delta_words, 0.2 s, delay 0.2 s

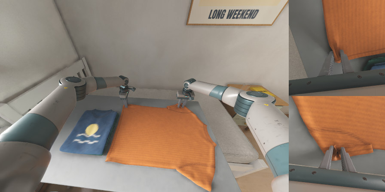R 331 642 608, 1 99 10, -100 0 10, 26. L -166 649 627, 0 100 -4, -10 -4 -99, 23. Base. Camera 663, 0 65 76, 100 0 0

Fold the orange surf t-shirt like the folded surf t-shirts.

R right 4 near 1 close 13 L left 1 down 2 near 7 tipaway 0 close 12 B500500500
